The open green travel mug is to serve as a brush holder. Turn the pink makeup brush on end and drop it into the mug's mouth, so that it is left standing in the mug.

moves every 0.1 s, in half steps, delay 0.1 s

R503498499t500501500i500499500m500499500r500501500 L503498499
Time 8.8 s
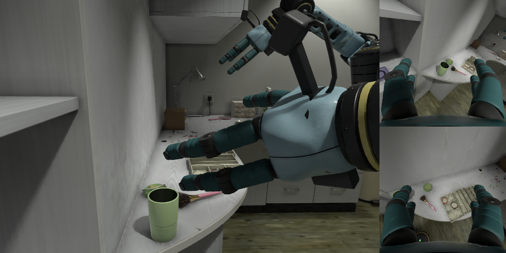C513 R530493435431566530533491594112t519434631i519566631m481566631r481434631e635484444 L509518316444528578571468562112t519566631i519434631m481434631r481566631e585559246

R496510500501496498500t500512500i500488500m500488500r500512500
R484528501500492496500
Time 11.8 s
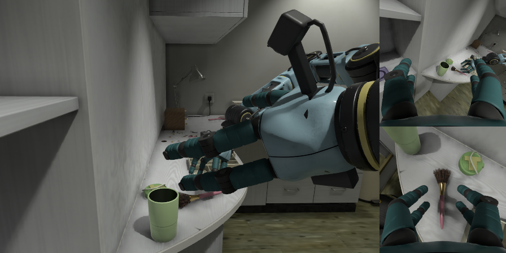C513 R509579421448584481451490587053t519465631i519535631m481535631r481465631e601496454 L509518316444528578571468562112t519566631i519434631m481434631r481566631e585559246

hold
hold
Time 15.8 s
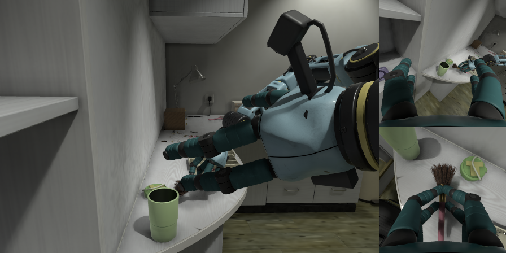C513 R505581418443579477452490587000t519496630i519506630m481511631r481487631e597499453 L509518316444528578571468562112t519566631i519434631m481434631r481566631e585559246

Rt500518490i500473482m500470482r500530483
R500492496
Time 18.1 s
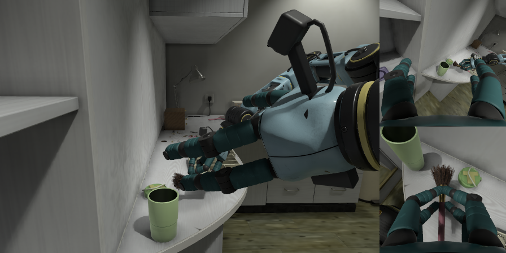C513 R504575417439575474452491587000t519496628i519506628m481510631r481486631e600496454 L509518316444528578571468562112t519566631i519434631m481434631r481566631e585559246

Ri500502501r500505498
Rm500495498r500505498
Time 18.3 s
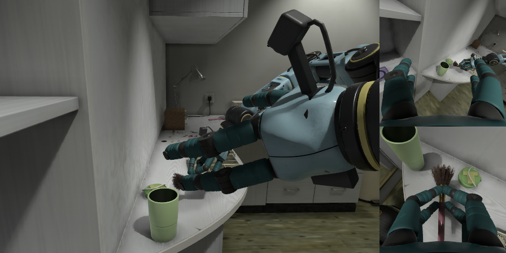C513 R504575417439575474452491587000t519494629i519507629m481511631r481485631e600496454 L509518316444528578571468562112t519566631i519434631m481434631r481566631e585559246

Rt500503499i500496498m500490496r500510496
Rt500511494i500484491m500478489r500522490
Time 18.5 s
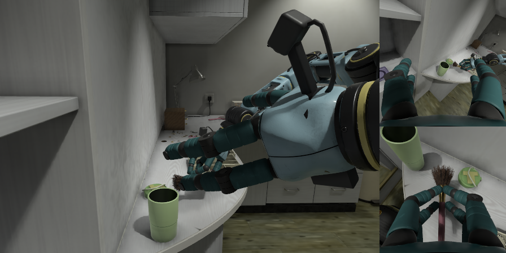C513 R504575417439575474452491587000t519492629i519508629m481512631r481485631e600496454 L509518316444528578571468562112t519566631i519434631m481434631r481566631e585559246

Rt500518490i500475483m500469481r500531482
Rt500513492i500480487m500473484r500527485
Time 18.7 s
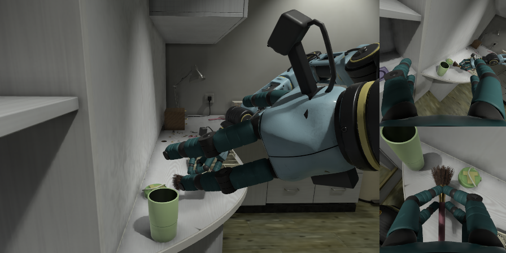C513 R504575417439575474452491587000t519494629i519506628m481511631r481486631e600496454 L509518316444528578571468562112t519566631i519434631m481434631r481566631e585559246

Rt500506497i500489494m500482491r500518492
Rt500500501i500499500m500491497r500509497
Rt500497502i500504502m500496499r500504499
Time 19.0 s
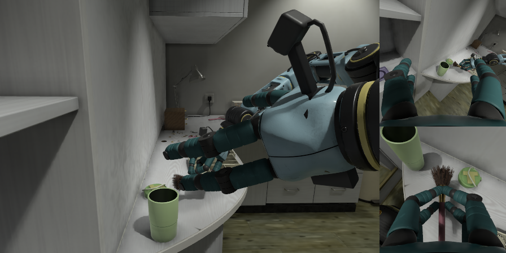C513 R504575417439575474452491587000t519495628i519505628m481510631r481486631e600496454 L509518316444528578571468562112t519566631i519434631m481434631r481566631e585559246

Rt500497501m500495498
hold
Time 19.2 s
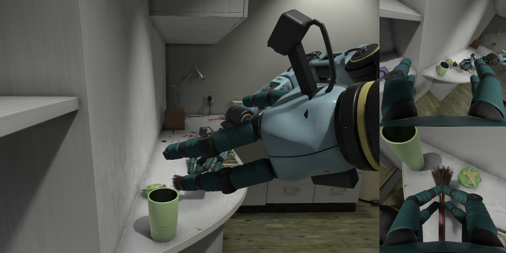C513 R504575417439575474452491587000t519493629i519507629m481511631r481486631e600496454 L509518316444528578571468562112t519566631i519434631m481434631r481566631e585559246

Rt500507496i500489494m500484492r500516493
Rt500516492i500478487m500473485r500527486
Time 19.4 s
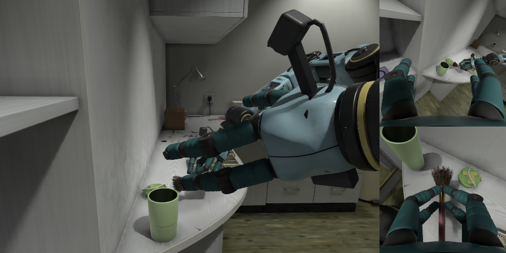C513 R504575417439575474452491587001t519492630i519509629m481512631r481485631e600496454 L509518316444528578571468562112t519566631i519434631m481434631r481566631e585559246

Rt500518490i500475484m500469481r500531482
Rt500511495i500484491m500476487r500524488
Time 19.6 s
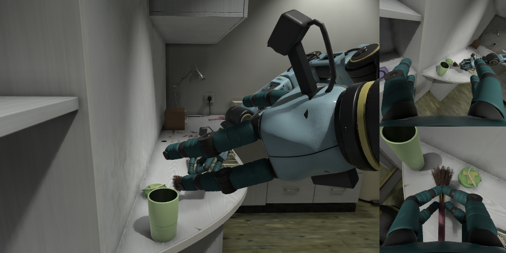C513 R504575417439575474452491587000t519495628i519506628m481511631r481486631e600496454 L509518316444528578571468562112t519566631i519434631m481434631r481566631e585559246

Rt500504499i500493497m500486494r500515494
Rt500497501i500503501m500496498r500505498
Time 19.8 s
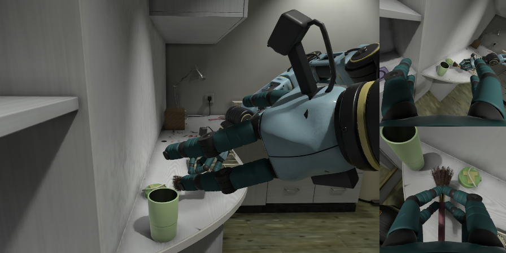C513 R504575417439575474452491587000t519495628i519506628m481510631r481486631e600496454 L509518316444528578571468562112t519566631i519434631m481434631r481566631e585559246

Rt500497501i500503501
Rm500495498r500505498
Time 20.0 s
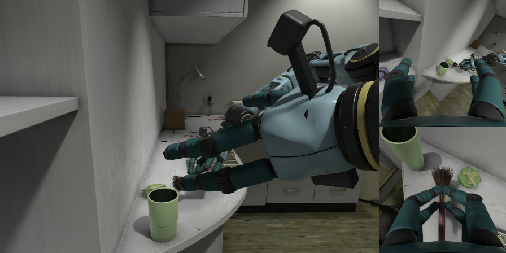C513 R504575417439575474452491587000t519494629i519507628m481511631r481486631e600496454 L509518316444528578571468562112t519566631i519434631m481434631r481566631e585559246

Rt500505498i500492497m500486494r500514495
Rt500514493i500481489m500475487r500525488
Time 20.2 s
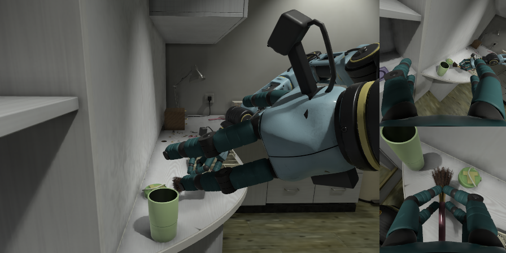C513 R504575417439575474452491587000t519492629i519508629m481512631r481485631e600496454 L509518316444528578571468562112t519566631i519434631m481434631r481566631e585559246

Rt500518490i500475484m500469481r500531482
Rt500512494i500483490m500475486r500524487
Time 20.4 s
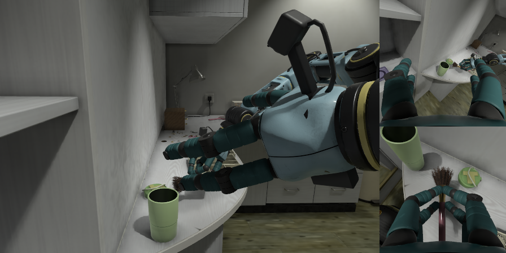C513 R504575417439575474452491587000t519494628i519506628m481511631r481486631e600496454 L509518316444528578571468562112t519566631i519434631m481434631r481566631e585559246

Rt500505498i500492496m500484493r500515493
Rt500498501i500502501m500494498r500505498
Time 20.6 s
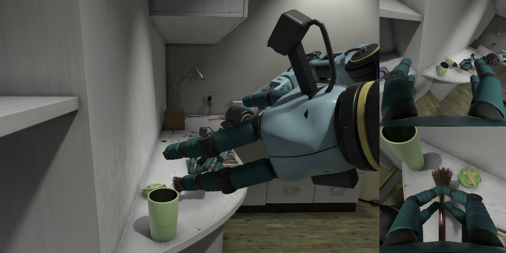C513 R504575417439575474452491587000t519495628i519505628m481510631r481487631e600496454 L509518316444528578571468562112t519566631i519434631m481434631r481566631e585559246

Rt500497501i500504501m500495498r500504498
Ri500503501m500495498r500505499
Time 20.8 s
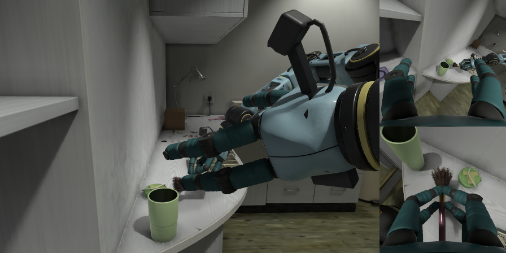C513 R504575417439575474452491587000t519494629i519506628m481511631r481486631e600496454 L509518316444528578571468562112t519566631i519434631m481434631r481566631e585559246

Rt500501500i500499500m500492497r500508498
Rt500509495i500486493m500481490r500520491
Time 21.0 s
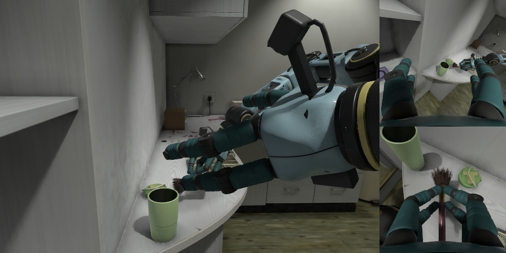C513 R504575417439575474452491587000t519492629i519509629m481511631r481485631e600496454 L509518316444528578571468562112t519566631i519434631m481434631r481566631e585559246

Rt500517491i500475485m500471482r500530483
Ri500478486
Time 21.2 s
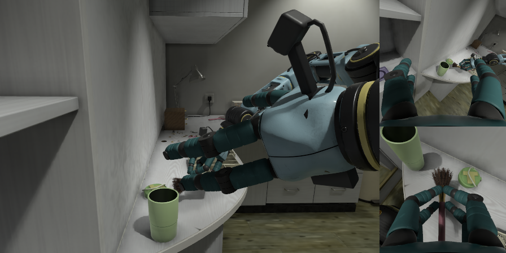C513 R504575417439575474452491587000t519494629i519507628m481511631r481486631e600496454 L509518316444528578571468562112t519566631i519434631m481434631r481566631e585559246

Rt500508496i500487493m500480490r500520490
Rt500501500i500497499m500489496r500510496
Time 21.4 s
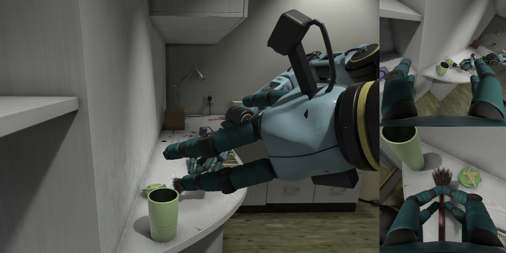C513 R504575417439575474452491587000t519495628i519505628m481510631r481487631e600496454 L509518316444528578571468562112t519566631i519434631m481434631r481566631e585559246

Rt500497502i500503502m500496499r500504499
Rt500497501i500503501
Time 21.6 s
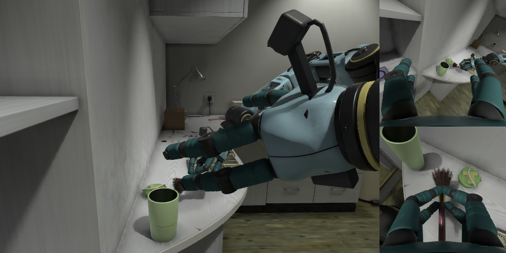C513 R504575417439575474452491587000t519494628i519506628m481511631r481486631e600496454 L509518316444528578571468562112t519566631i519434631m481434631r481566631e585559246

Rm500495498
Rt500506498i500492496m500486494r500514495
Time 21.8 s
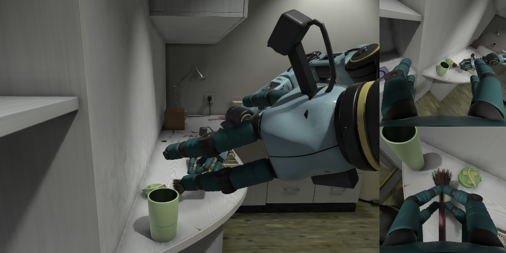C513 R504575417439575474452491587000t519492630i519508629m481511631r481485631e600496454 L509518316444528578571468562112t519566631i519434631m481434631r481566631e585559246

Rt500514493i500480489m500475486r500525487
Rt500518490i500475484m500469481r500531482
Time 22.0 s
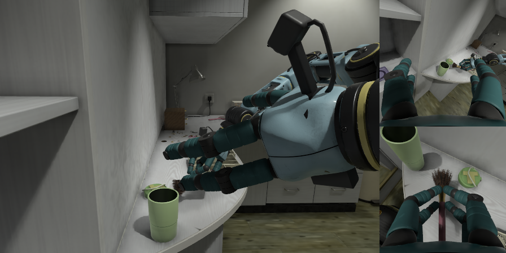C513 R504575417439575474452491587000t519493629i519507628m481511631r481486631e600496454 L509518316444528578571468562112t519566631i519434631m481434631r481566631e585559246

Rt500512494i500483490m500475486r500525487
Rt500505498i500492496m500484493r500515494
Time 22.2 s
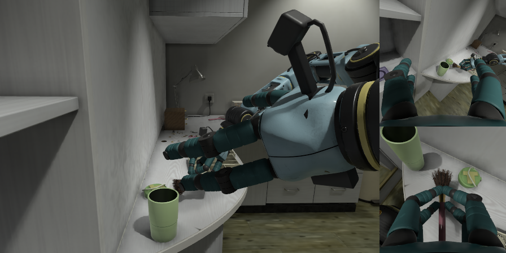C513 R504575417439575474452491587000t519495628i519505628m481510631r481487631e600496454 L509518316444528578571468562112t519566631i519434631m481434631r481566631e585559246

Rt500498501i500502501m500494498r500505498
Rt500497501i500504501m500496498r500504498
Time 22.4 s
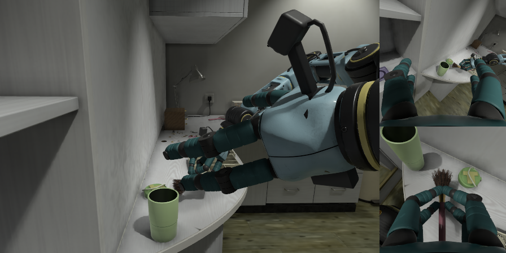C513 R504575417439575474452491587000t519495629i519505628m481510631r481487631e600496454 L509518316444528578571468562112t519566631i519434631m481434631r481566631e585559246

Ri500503501m500495498
Rt500501499i500498499m500491496r500509497
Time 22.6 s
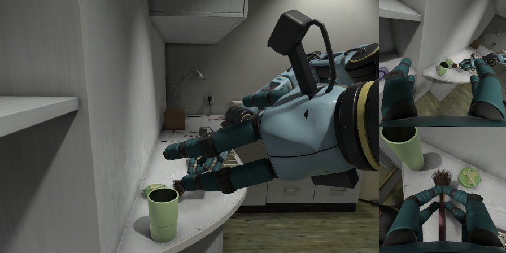C513 R504575417439575474452491587000t519493629i519508629m481511631r481485631e600496454 L509518316444528578571468562112t519566631i519434631m481434631r481566631e585559246

Rt500510495i500485492m500480490r500520491
Rt500518490i500475484m500470481r500530483
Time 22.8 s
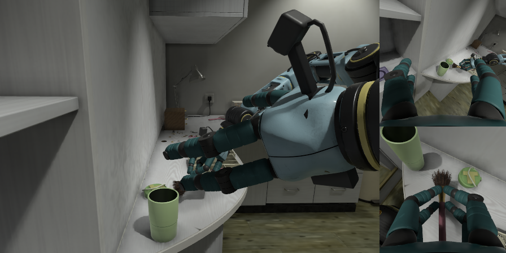C513 R504575417439575474452491587000t519492629i519508629m481511631r481485631e600496454 L509518316444528578571468562112t519566631i519434631m481434631r481566631e585559246

Rt500514493i500480488m500473485r500527486
Rt500507497i500489495m500482491r500518492
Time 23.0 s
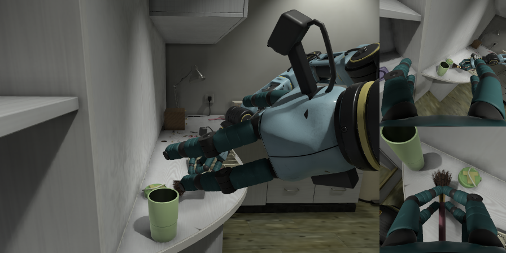C513 R504575417439575474452491587000t519495628i519505627m481510631r481487631e600496454 L509518316444528578571468562112t519566631i519434631m481434631r481566631e585559246

Rt500500501i500499500m500492497r500508497
Rt500497502i500503502m500496499r500504499
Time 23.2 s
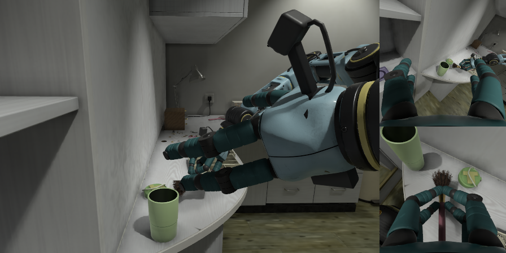C513 R504575417439575474452491587000t519495628i519506628m481510631r481486631e600496454 L509518316444528578571468562112t519566631i519434631m481434631r481566631e585559246

Rt500497501i500503501
Rm500495498
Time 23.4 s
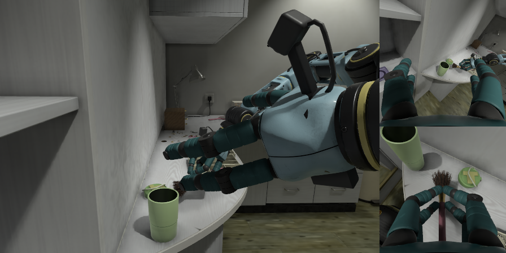C513 R504575417439575474452491587000t519493630i519508629m481511631r481485631e600496454 L509518316444528578571468562112t519566631i519434631m481434631r481566631e585559246

Rt500505498i500493497m500487495r500512495
Rt500514493i500481490m500476487r500524488
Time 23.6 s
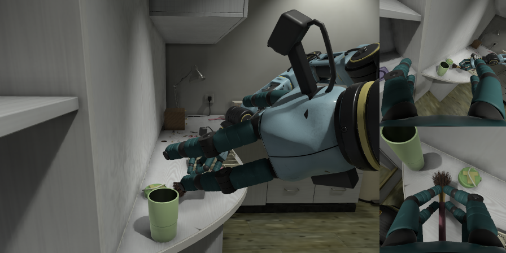C513 R504575417439575474452491587001t519492630i519508629m481511631r481485631e600496454 L509518316444528578571468562112t519566631i519434631m481434631r481566631e585559246

Rt500518490i500475484m500469481r500531482
Rt500512493i500482489m500475486r500526487
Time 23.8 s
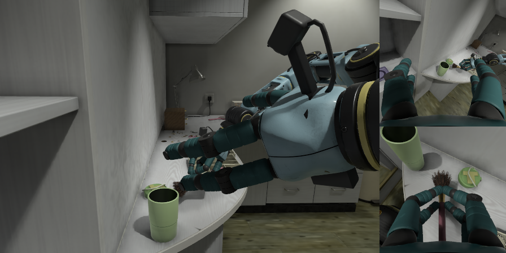C513 R504575417439575474452491587000t519495629i519505628m481510631r481486631e600496454 L509518316444528578571468562112t519566631i519434631m481434631r481566631e585559246

Rt500505497i500491495m500484492r500516493
Rt500499501i500501501m500494498r500506498
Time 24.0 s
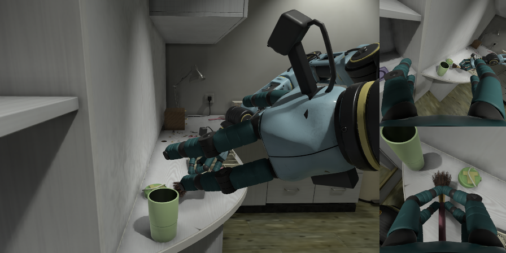C513 R504575417439575474452491587000t519495628i519505628m481510631r481487631e600496454 L509518316444528578571468562112t519566631i519434631m481434631r481566631e585559246

Rt500497501i500504501m500496498r500504498
Rr500505498
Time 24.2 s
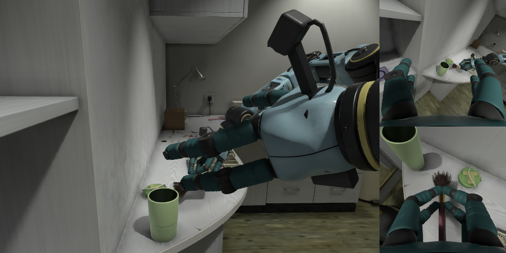C513 R504575417439575474452491587000t519493629i519506628m481511631r481486631e600496454 L509518316444528578571468562112t519566631i519434631m481434631r481566631e585559246

Rt500501499i500498499m500491496r500509497
Rt500510495i500485492m500480490r500520491
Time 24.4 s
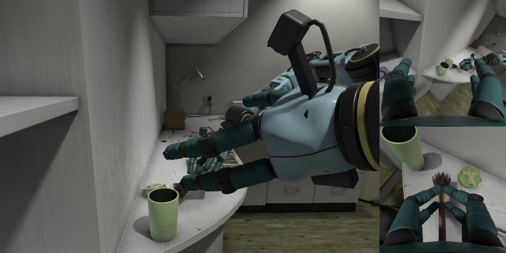C513 R504575417439575474452491587000t519492629i519508629m481511631r481485631e600496454 L509518316444528578571468562112t519566631i519434631m481434631r481566631e585559246

Rt500518491i500475485m500470482r500530483
Rt500515492i500478487m500472483r500529484
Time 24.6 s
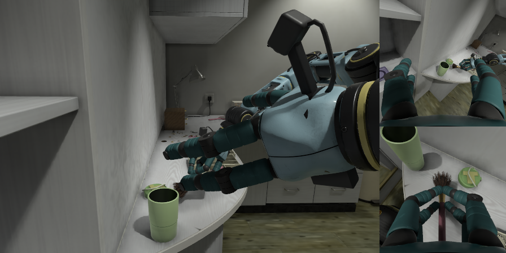C513 R504575417439575474452491587000t519494628i519505627m481510631r481486631e600496454 L509518316444528578571468562112t519566631i519434631m481434631r481566631e585559246

Rt500508496i500488493m500481490r500520491
Rt500501500i500497499m500490496r500510496
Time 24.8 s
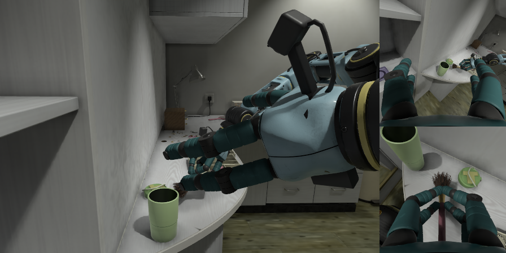C513 R504575417439575474452491587000t519495628i519505627m481509631r481487630e600496454 L509518316444528578571468562112t519566631i519434631m481434631r481566631e585559246

Rt500497502i500504502m500496499r500504499
Rt500497501
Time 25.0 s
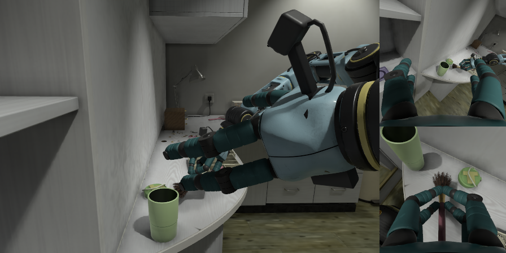C513 R504575417439575474452491587000t519494629i519506628m481510631r481486631e600496454 L509518316444528578571468562112t519566631i519434631m481434631r481566631e585559246

hold
Rt500504498i500494497m500489495r500511496
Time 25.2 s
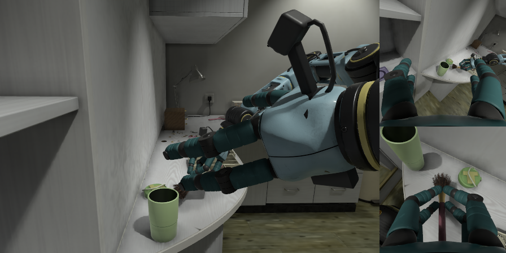C513 R504575417439575474452491587000t519492630i519508629m481511631r481485631e600496454 L509518316444528578571468562112t519566631i519434631m481434631r481566631e585559246

Rt500513494i500482490m500478488r500523489
Rt500518490i500474484m500470481r500531482
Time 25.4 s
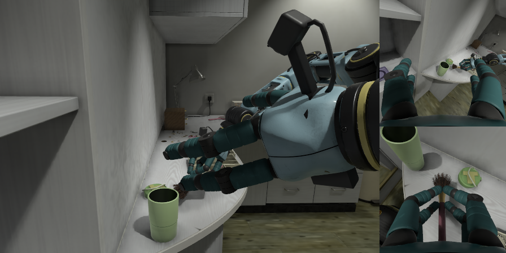C513 R504575417439575474452491587000t519494629i519507628m481510631r481486631e600496454 L509518316444528578571468562112t519566631i519434631m481434631r481566631e585559246

Rt500515492i500478487m500472483r500529484
Rt500508496i500487493m500481490r500519491
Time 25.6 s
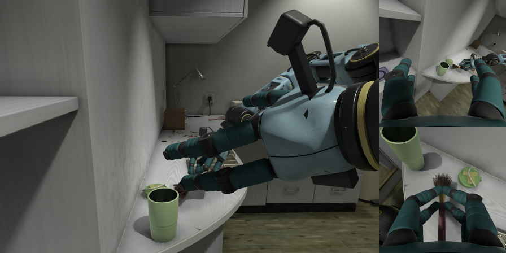C513 R504575417439575474452491587000t519495628i519505628m481509631r481487631e600496454 L509518316444528578571468562112t519566631i519434631m481434631r481566631e585559246

Rt500501500i500497499m500490496r500510496
Rt500497502i500503502m500497499r500503499
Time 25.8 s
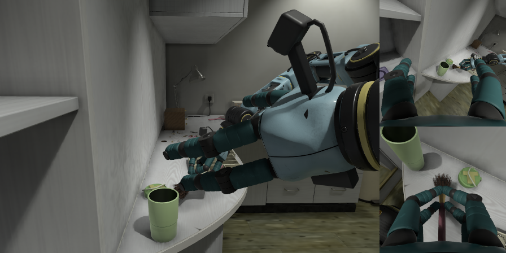C513 R504575417439575474452491587000t519495628i519506628m481510631r481487631e600496454 L509518316444528578571468562112t519566631i519434631m481434631r481566631e585559246

Rt500497501i500503501
Rm500496498
